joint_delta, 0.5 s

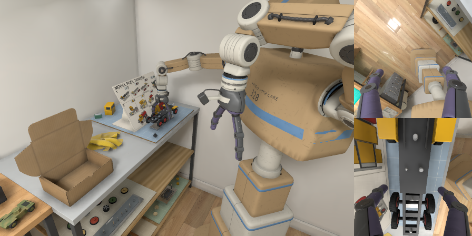R joints 75 60 -90 50 -75 2 -56, 375 -586 72, 0 0 -100, -72 69 -1, 111, tips 0 -64 146, 0 63 147. L joints 135 20 -108 99 -84 41 -106, 365 187 378, 0 0 -100, 0 -100 0, 126, tips 0 75 146, 0 -74 147. Torso joints 610. Base. Camera 634 617 690, -26 -85 -46, -96 27 3

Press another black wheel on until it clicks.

R530449458484505516540499t500500500i500500500 L502499501500499502500500 T499
